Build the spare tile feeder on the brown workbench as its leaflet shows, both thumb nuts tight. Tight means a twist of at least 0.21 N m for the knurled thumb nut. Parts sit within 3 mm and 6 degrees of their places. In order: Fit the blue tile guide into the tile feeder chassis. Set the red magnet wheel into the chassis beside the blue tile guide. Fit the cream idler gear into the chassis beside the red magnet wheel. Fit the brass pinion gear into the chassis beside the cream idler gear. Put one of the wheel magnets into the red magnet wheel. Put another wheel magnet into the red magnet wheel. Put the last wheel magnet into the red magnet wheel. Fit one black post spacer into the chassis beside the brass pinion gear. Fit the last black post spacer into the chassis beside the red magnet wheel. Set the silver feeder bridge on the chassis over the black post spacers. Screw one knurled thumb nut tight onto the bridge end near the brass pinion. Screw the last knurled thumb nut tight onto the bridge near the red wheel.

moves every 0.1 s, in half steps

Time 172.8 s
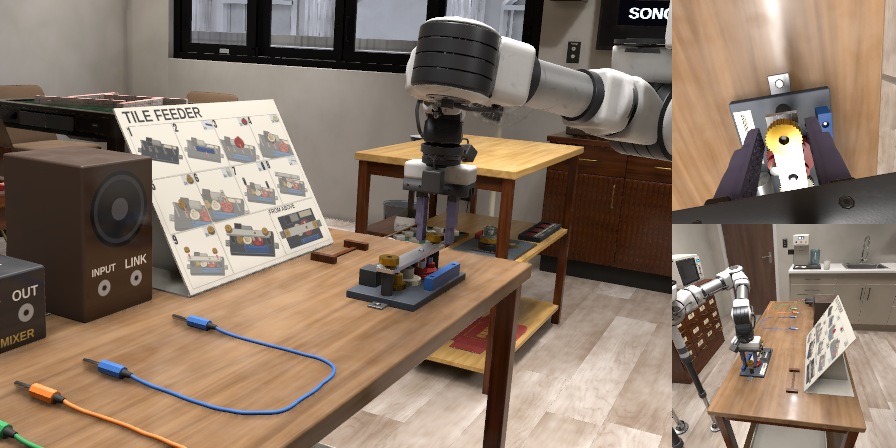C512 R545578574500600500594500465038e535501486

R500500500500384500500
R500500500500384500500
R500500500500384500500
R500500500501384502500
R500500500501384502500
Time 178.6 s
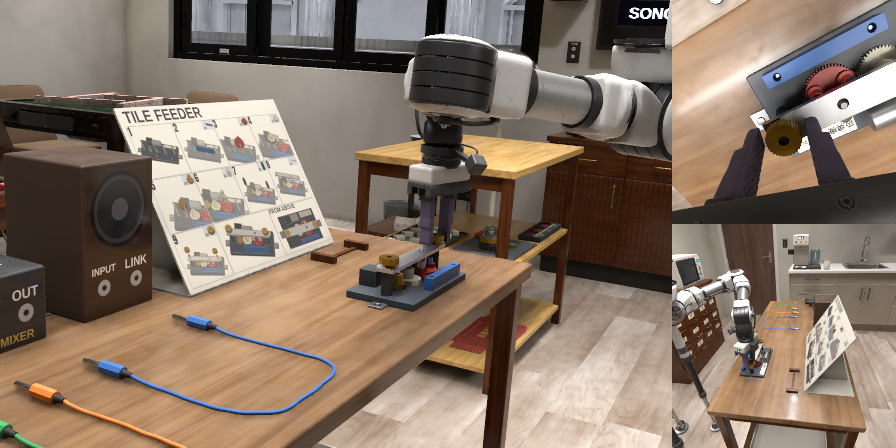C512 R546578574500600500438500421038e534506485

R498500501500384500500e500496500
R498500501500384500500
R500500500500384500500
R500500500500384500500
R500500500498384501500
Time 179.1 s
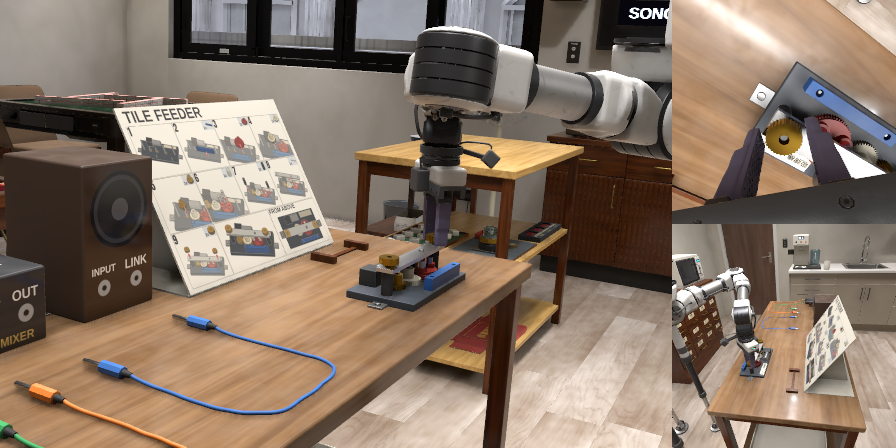C512 R545578574501600500537500407038e534504485

R500500500498384501500e499494503
R500500500501384502500
R500500500501384502500
R500500500500384500500
R500500500500384500500
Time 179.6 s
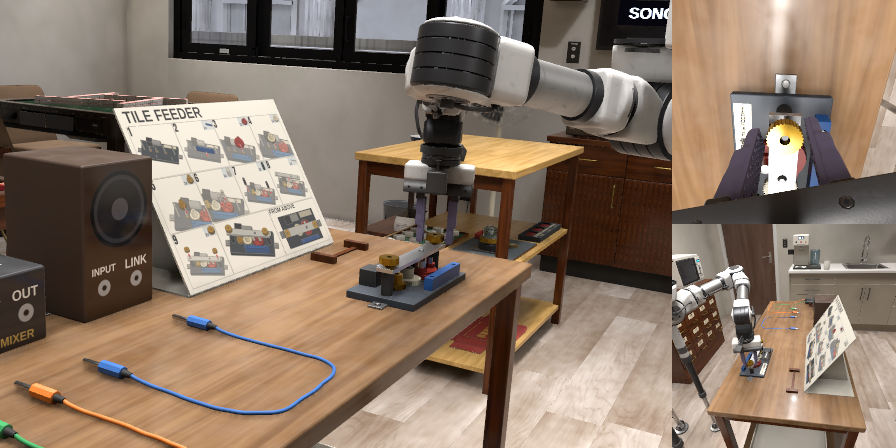C512 R545578574500600500599500486038e534501486

R500500500500384500500
R502500499500384500500e501494502
R500500500501384502500
R500500500501386502500
R500500500500386500500
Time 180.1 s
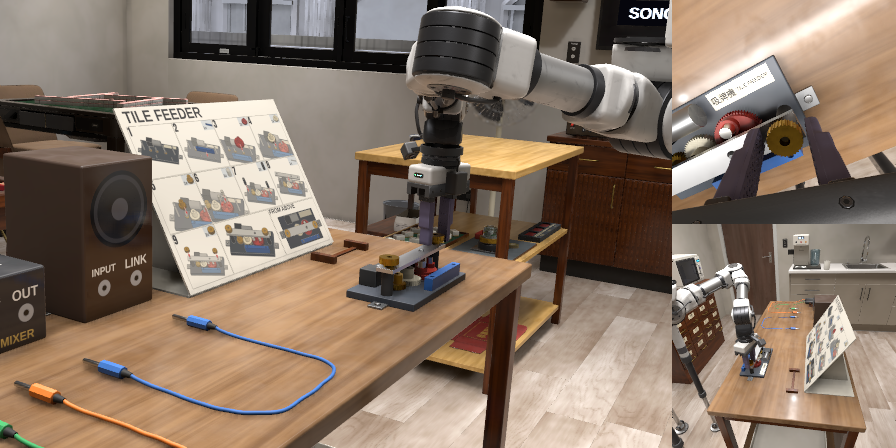C512 R545578574500600500562500578038e535499486

R500500500500384500500
R500500500498384501500
R500500500498384501500
R500500500500412500500e501496502
R500500500500458500500
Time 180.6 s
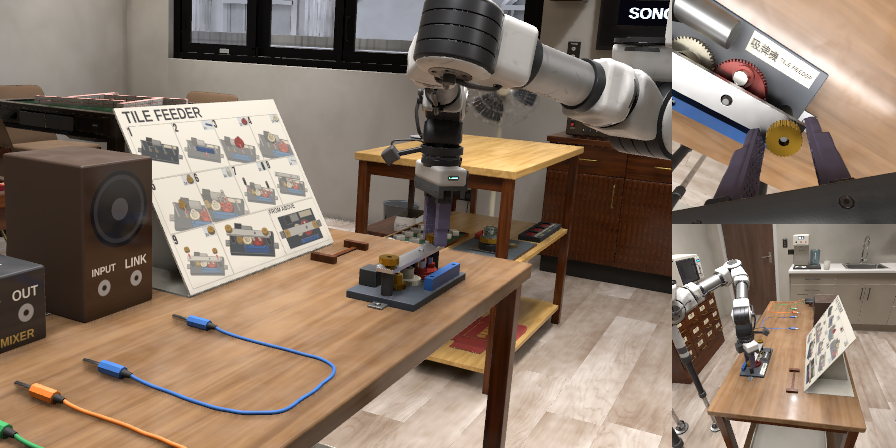C512 R545578574500600500470500595038e535495487

hold
R500500500500500500500
R500500500500500500462
hold
hold
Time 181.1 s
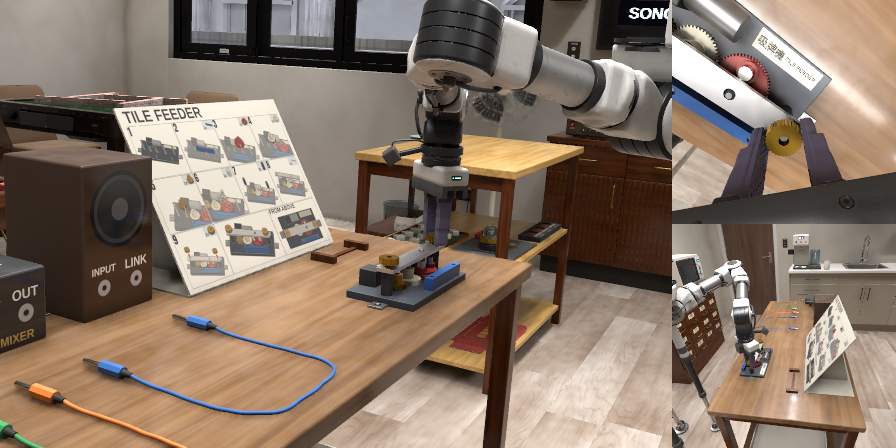C512 R546578574500600500465501594029e535496487

hold
hold
R500500500500530500500
R500500500500574500500
R500500500500606500500
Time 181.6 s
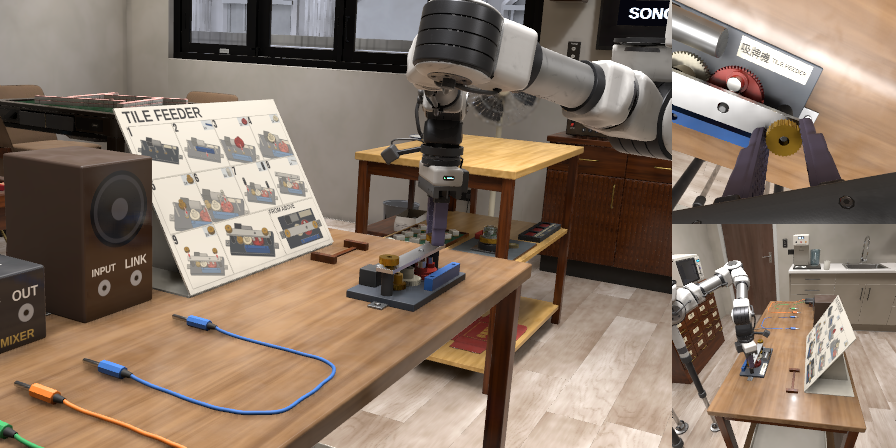C512 R546578574500600500499500600029e535496487

R500500500502614499500
R500500500502616499500
R500500500500616500500
R500500500500616500500
R500500500499616498500
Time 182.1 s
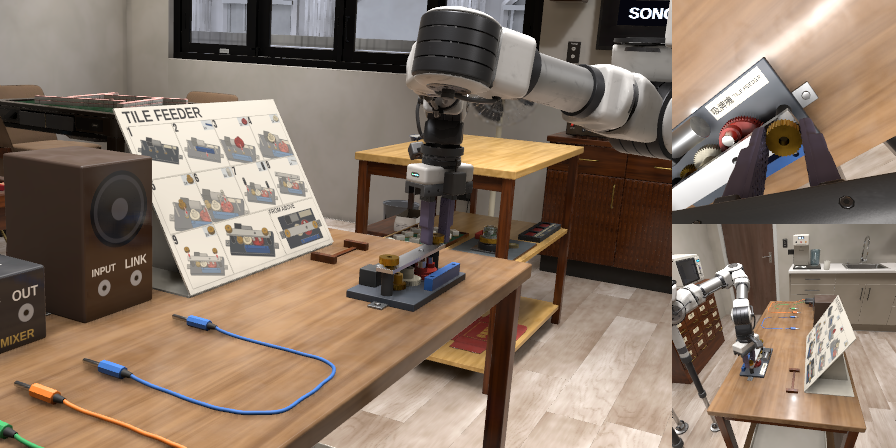C512 R546578574500600500586500551029e535499486

R500500500499616498500e497520495
R500500500499616498500
R500500500501616497500
R500500500501616497500
R500500500499616498500
